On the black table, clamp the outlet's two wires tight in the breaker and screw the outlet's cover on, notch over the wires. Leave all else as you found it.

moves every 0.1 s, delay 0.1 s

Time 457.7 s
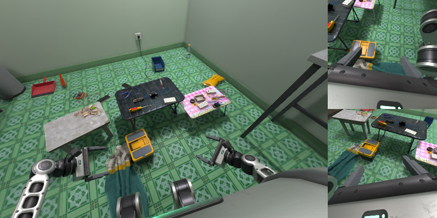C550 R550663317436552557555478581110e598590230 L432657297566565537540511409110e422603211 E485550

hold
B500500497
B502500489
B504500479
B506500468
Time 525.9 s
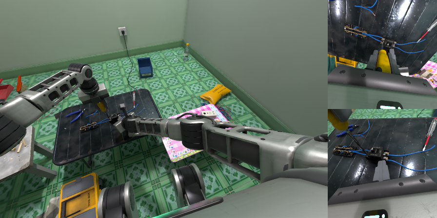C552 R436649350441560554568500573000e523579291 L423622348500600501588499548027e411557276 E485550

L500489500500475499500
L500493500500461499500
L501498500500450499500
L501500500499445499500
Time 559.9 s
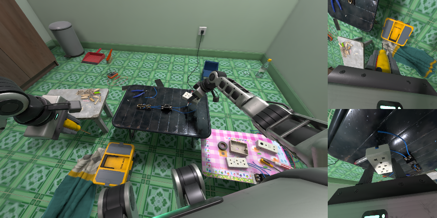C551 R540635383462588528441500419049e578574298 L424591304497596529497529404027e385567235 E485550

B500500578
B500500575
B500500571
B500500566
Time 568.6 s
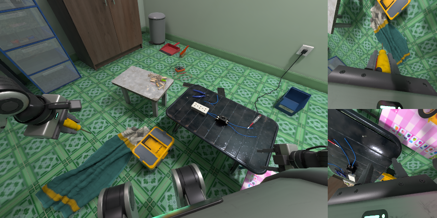C550 R607638293477592533497533406054e628520251 L425591309497596528496528404027e386567241 E485550

R533500444495487492494e497489474
R533500444495487492500
R534500444494486493493
R534500445494486493500
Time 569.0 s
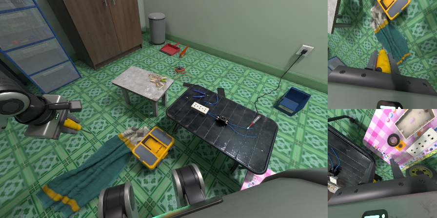C550 R620638272482595524516527405042e627516238 L425591309497596529496528404027e386567241 E485550

R533500446494487493494
R525499458495490494500e493501474
R517499472497493496500e489506464
R514500477498495497500e489507468
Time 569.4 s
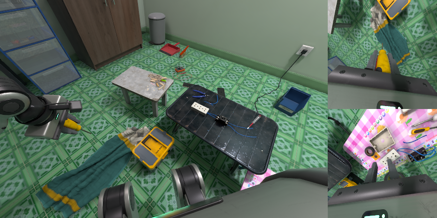C550 R635638246489599512539515409029e624515227 L425592309497596528496528404027e386567241 E485550

R514500478497495497500e491506477
R514500478497495497494e491505480
R520500469497493496500e489509477
R526500457496490494497e487511475
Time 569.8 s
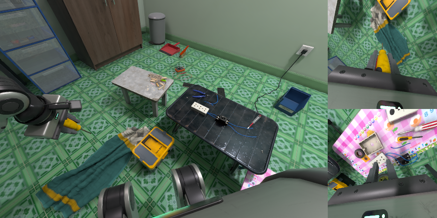C550 R641638236492599507546510412023e619518215 L425591309497596529496528404027e386567241 E485550

R523499460496491494500e489510480
R517499472497493496500e492507487
R510500486498496498500e496504494
hold
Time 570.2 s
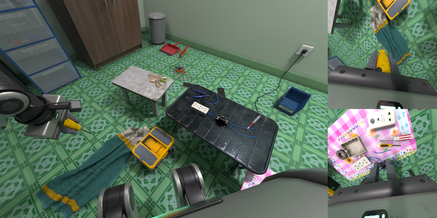C550 R651638220499600501558501418020e614522206 L425591309497596528496528404027e386567241 E485550

R500500500
hold
hold
B500500505
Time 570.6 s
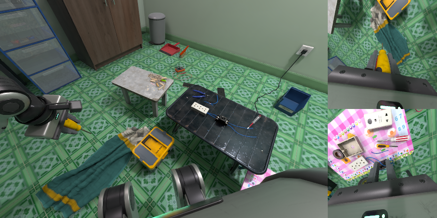C550 R651638219500600500559500419020e614523206 L425592309497596529496528404027e386567241 E485550

R500500500 B500500515
B500500528
R500500501 B500500540
L499500499 B500500551
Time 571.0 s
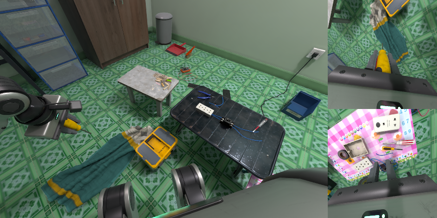C550 R651638221500600500560500420020e614523206 L424592308497596528497528404027e386567241 E485550

B500500559
R500500501 B500500566
B500500571
B500500574
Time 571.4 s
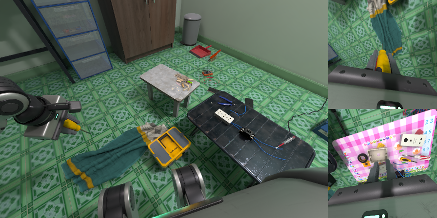C551 R649639220500600500561500420020e611524203 L420593304497596529498528404027e383568238 E485550

B500500574
B500500572
B500500569
B500500563
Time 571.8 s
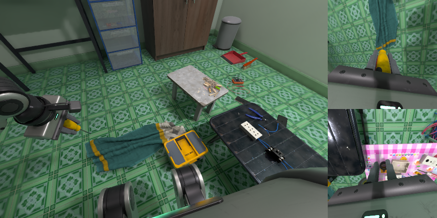C551 R649640222500600500561500420020e612524205 L420593306497596529498529404027e383568240 E485550

B500500554
B500500544
R500500499 B500500533
B500500521
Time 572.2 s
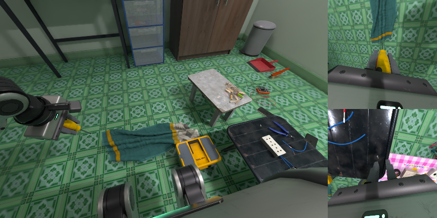C551 R652641219500600500560500420020e615525204 L424594304497596529498529404027e386570236 E485550

R500500499 B500500509
R500500499 L501499501
hold
hold
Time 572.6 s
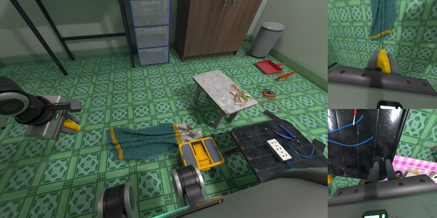C550 R652639220500600500560500420020e615524206 L424593306497596528497528404027e386568237 E485550

L500500500
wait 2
E494500
E474500
E443500
E409500
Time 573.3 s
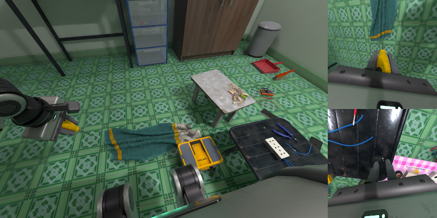C550 R652639222500600500561500421020e615524208 L423593305496596528499528404027e386568236 E484550

E382500
E367500
E365500
E377500
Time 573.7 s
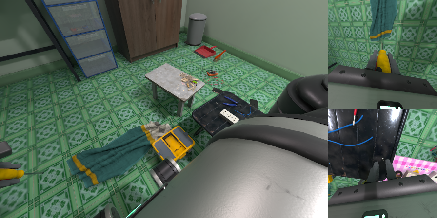C551 R645641275500600500586500450020e616525248 L401594266486596525535528411027e393570188 E457550

E402500
E436500
hold
hold
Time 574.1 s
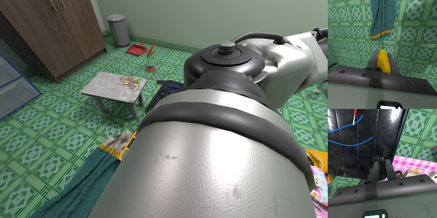C550 R603636342500600500600500498020e591521304 L395589215476596515574528439027e426565143 E431550

hold
hold
hold
hold
R499504501e501506499
